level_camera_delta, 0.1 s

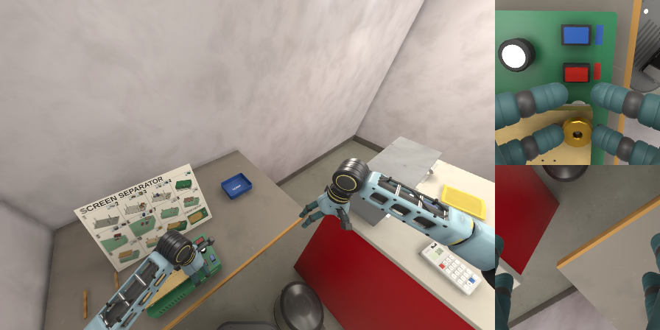R 257 521 283, 0 100 0, -100 0 0, 112, tips 19 -66 131, 19 66 131, -19 66 131, -19 -66 131. L -175 679 189, 8 99 7, 59 1 -81, 14, tips 19 16 107, 19 -14 107, -19 -18 108, -19 18 108. Base. Head 0 43. Camera 776, 0 68 73, 100 0 0

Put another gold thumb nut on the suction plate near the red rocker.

R500500500t500500500i500500500m500500500r500500500 L504501489498566500501t500501500i500500500m500503498r500498499 B500500500
